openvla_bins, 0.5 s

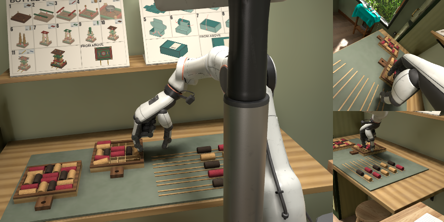R -49 121 1199, 3 91 42, -99 8 -10, 41, tips 21 24 177, 21 109 178, 9 62 105, -14 57 94, -30 55 85. Base. Camera 629, -6 -93 -36

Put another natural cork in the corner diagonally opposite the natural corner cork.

222 122 131 135 124 128 76 128 128 128 128 128 128 128 128 128 128 128 128 128 128 128 128 128 128
